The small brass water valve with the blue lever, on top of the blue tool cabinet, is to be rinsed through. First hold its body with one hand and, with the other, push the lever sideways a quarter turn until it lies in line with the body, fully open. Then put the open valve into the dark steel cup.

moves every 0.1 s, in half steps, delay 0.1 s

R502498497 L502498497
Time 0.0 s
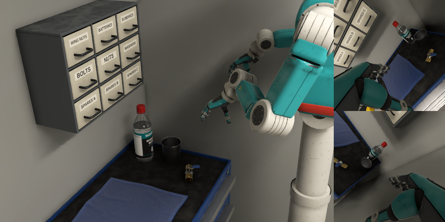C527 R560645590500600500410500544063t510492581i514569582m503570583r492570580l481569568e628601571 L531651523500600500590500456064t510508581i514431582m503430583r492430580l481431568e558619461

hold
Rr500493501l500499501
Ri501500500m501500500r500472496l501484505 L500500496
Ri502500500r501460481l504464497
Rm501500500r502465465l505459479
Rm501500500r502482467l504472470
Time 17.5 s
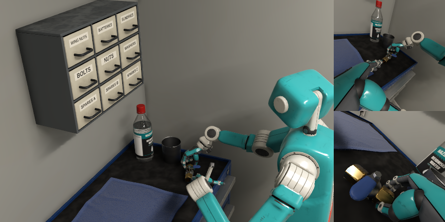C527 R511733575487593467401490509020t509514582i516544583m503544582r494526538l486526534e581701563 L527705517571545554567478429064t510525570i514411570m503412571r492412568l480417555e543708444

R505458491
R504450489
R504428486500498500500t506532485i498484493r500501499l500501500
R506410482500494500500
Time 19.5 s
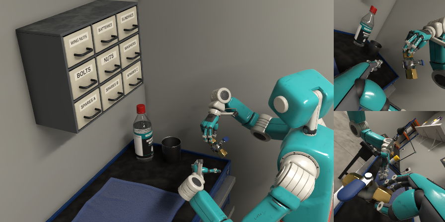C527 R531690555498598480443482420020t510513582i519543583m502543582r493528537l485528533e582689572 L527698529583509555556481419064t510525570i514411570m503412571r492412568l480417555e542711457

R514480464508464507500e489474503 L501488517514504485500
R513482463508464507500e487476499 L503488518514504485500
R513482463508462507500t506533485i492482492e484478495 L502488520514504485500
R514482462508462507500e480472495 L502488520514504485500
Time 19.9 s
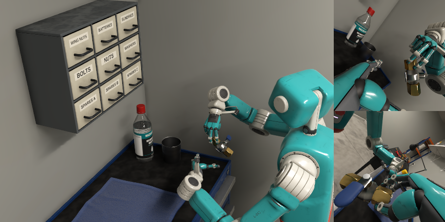C527 R533686548497599485468485406020t510512582i521542582m502543582r493528537l485528533e580684573 L527696533584494553552484416064t510525570i514411570m503412571r492412568l480417555e543712462

R514482462506462506500e481474493 L502488520514504488500
R513482466506466506500i499483493e482476491 L501490517513502489500
R509488477505478503500m502490495e487484495 L502492508508502491500e495494513
Rt498532485m502490496 L502496501502500497500
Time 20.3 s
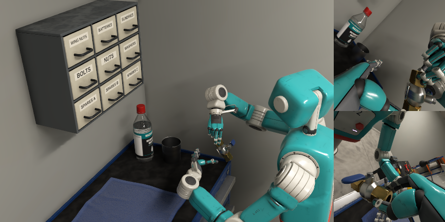C527 R535683541496599489494489401019t517513582i513544583m502540581r493528537l485528533e577679572 L527693537584481550548487413064t510525570i514411570m503412571r492412568l480417555e544712468

hold
Rt496532485m500491496
hold
R504498498
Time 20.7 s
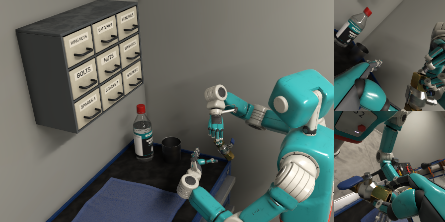C527 R535683540496599490495490401020t513514582i515544583m504543582r493528537l485528533e576678572 L527693538584480550548487413064t510525570i514411570m503412571r492412568l480417555e544712468

Rt500532485i498482492m499487494 L504498498
L505498496
hold
L502498497
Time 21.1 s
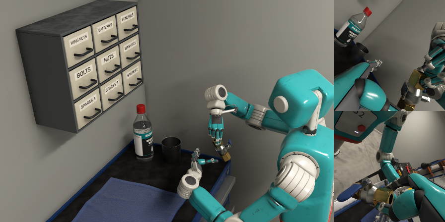C527 R535683540496599490495490401020t508514582i510544583m503544583r493528537l485528533e576678572 L527693537584480550548487413064t510525570i514411570m503412571r492412568l480417555e544712468

hold
hold
hold
hold
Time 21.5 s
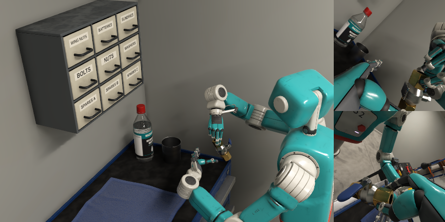C527 R535683540496599490495490401020t508514582i511544583m503544583r493528537l485528533e576678572 L527693537584480550548487413064t510525570i514411570m503412571r492412568l480417555e544712468

hold
hold
hold
hold
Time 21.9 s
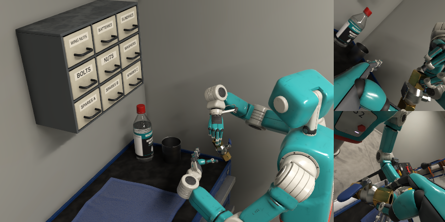C527 R535683540496599490495490401020t508514582i511544583m503544583r493528537l485528533e576678572 L527693537584480550548487413064t510525570i514411570m503412571r492412568l480417555e544712468

hold
hold
Rt504531486m500485493
hold
hold
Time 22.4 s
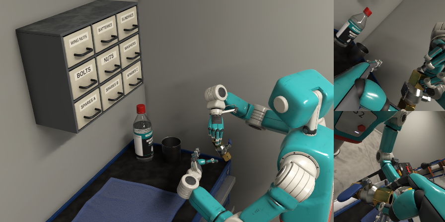C527 R535683540496599490495490401020t508514582i511544583m503544583r493528537l485528533e576678572 L527693537584480550548487413064t510525570i514411570m503412571r492412568l480417555e544712468

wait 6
Rt503531486i503481492m501486494
hold
hold
hold
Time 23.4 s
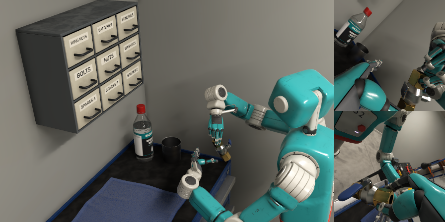C527 R535683540496599490495490401020t507514582i510544583m502544582r493528537l485528533e576678572 L527693537584480550548487413064t510525570i514411570m503412571r492412568l480417555e544712468

hold
hold
hold
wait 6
Rt503531486i503480492
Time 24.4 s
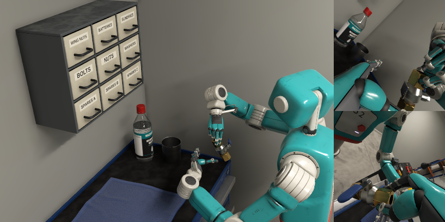C527 R535683540496599490495490401020t507514582i510544583m502544582r493528537l485528533e576678572 L527693537584480550548487413064t510525570i514411570m503412571r492412568l480417555e544712468

hold
hold
Ri501482493
hold
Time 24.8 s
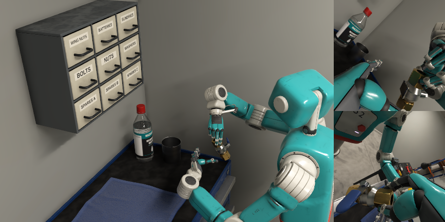C527 R535683540496599490495490401020t503514581i512543583m502544583r493528537l485528533e576678572 L527693537584480550548487413064t510525570i514411570m503412571r492412568l480417555e544712468

Rt509531487i501483493m501485493
hold
hold
hold
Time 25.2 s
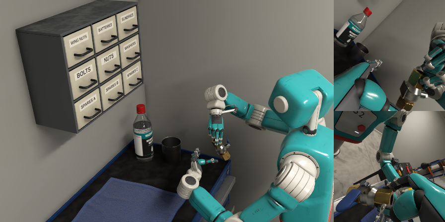C527 R535683540496599490495489401020t504514582i513543583m502544583r493528537l485528533e576678572 L527693537584480550548487413064t510525570i514411570m503412571r492412568l480417555e544712468

hold
hold
Rt508531486i500484493
hold
hold
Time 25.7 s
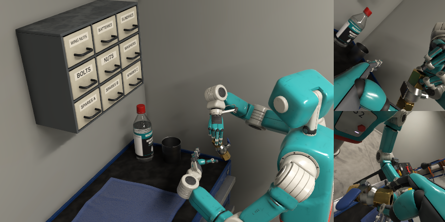C527 R535683540496599490495489401020t505514582i513543583m502544583r493528537l485528533e576678572 L527693537584480550548487413064t510525570i514411570m503412571r492412568l480417555e544712468

hold
Ri501483493m502487495
hold
hold
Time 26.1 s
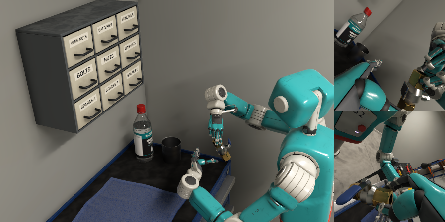C527 R535683540496599490495490401020t507514582i514543583m503544583r493528537l485528533e576678572 L527693537584480550548487413064t510525570i514411570m503412571r492412568l480417555e544712468

Rt506531486i499485494m499484492
hold
hold
Rt507531486i498488495m504488495
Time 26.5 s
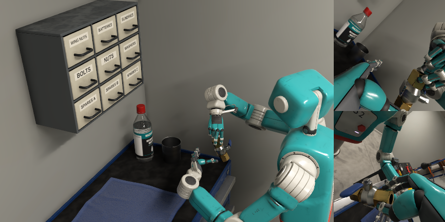C527 R535683540496599490495490401017t509516582i516541582m498544583r493528537l485528533e576678572 L527693537584480550548487413064t510525570i514411570m503412571r492412568l480417555e544712468

Rt503528487i498490496m505486494
hold
Ri497488496m504483492
Rt501526488m502481490
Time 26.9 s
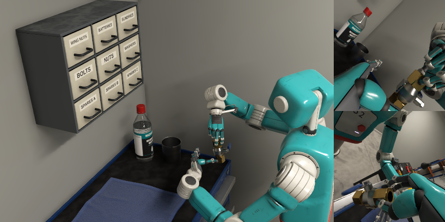C527 R535683540496599490495490401017t511517582i518541582m501546584r493528537l485528533e576678572 L527693537584480550548487413064t510525570i514411570m503412571r492412568l480417555e544712468

hold
Rt503526488i496489496m498478488
Rt507527487i497491496m496477487
hold
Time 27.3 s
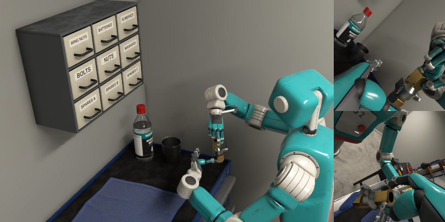C527 R535683540496599490495490401016t505517581i517539582m506547584r493528537l485528533e576678572 L527693537584480550548487413064t510525570i514411570m503412571r492412568l480417555e544712468

Rt509528487m498478488
Rm500480489 L505498499t500498502i500507504m500505504r500505504l501503504
L520494510508494498500t500496504i500507504e507504504
Rt502529486m500482490 L536490522514490497500i500506503m500505503r500505504e517512503
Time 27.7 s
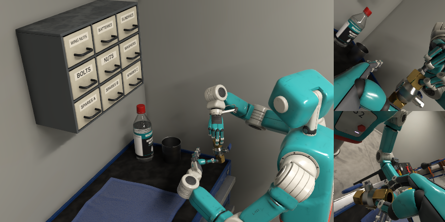C527 R535683540496599490495490401016t513516582i517540582m502544583r493528537l485528533e576678572 L527693538584479550549487414064t510524571i513415573m503414573r492414570l480419557e544712468

Ri497490496m502485492 L545486527512490496500i501502500m500503502e515512502
L546486525509492496500i501499498e512508500
Rt498528487m502484492 L541488517t500499501i501498498e508504502
Ri497489495m505486493 L533490511i500498497e504502505
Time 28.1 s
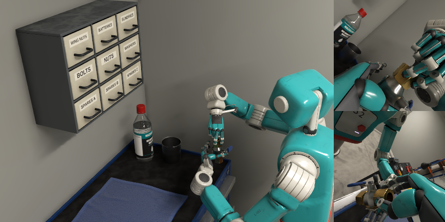C527 R535683541496599490495490401015t514517582i517541582m499543582r493528537l485528533e576678572 L536690544580473554554493416064t510521574i514420577m503418576r492417573l481420559e547715467

L525490508i500498497e498498503
Rt497527488m504484492 L520492505t499499500i500498498e495496501
Ri497489496m500480490 L513494501i500498498e496498502
Rt503527488i497490497m499479489 Li500498498e498498503
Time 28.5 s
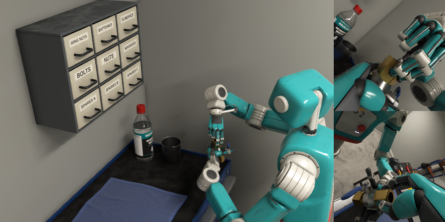C527 R535683541496599490495490401016t507517582i517539582m504547584r493528537l485528533e576678572 L541689545580473554554493416064t509520574i514420577m503418576r492417573l481420559e548715467

Rt507527487i498492497m499478488 Lt501500500i500498498
Li500498498
Lt497500500i501500500m500504504r499503504l496502502
Lt486495501i500510504m500510505r500511506l499507506
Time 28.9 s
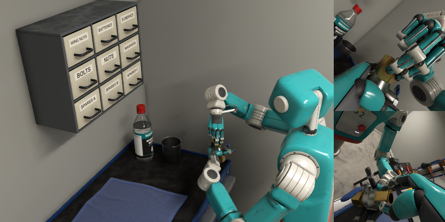C527 R535683541497599490495490401016t508516582i517539582m502546583r493528537l485528533e576678572 L541689545580473554554493416064t510520574i514421577m503418576r492417573l480421559e548715467

Li501512505m500514504r500515506l500507506
Li501516505m499514503r499516505l501509507
Li502516504m499512503r498516503l499513507
Li501517502m500516499r498516501l496514507
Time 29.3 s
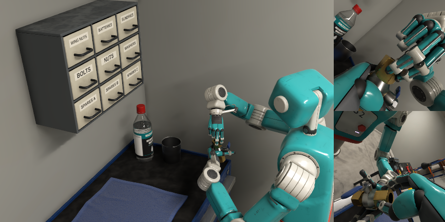C527 R535683541497599490495490401016t509517582i517539582m502546583r493528537l485528533e577678572 L541689545580473554554493416064t497515575i515437584m502433581r491433580l479429566e548715467

Li501517500m501516498r500516500l497515505
Li500517499m501515497r501516498l500515503
Li500517498m501514496r502515497l503514502
Li499516496m500513494r502514495l505513500
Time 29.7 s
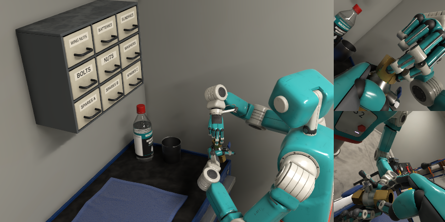C527 R535683541497599490495490401016t509517582i517539582m502546583r493528537l485528533e576678572 L541689545580473554554493416053t495516575i516454585m503451580r490453580l477448573e548715467

Li498516495m500513493r502514494l505513499
Rt504527487i497490496 Lt499499501m500512492r502513493l505512497
Lt498497501i498508497m501510491r501512492l505512496
Li498506499m500509491r501511491l505511495
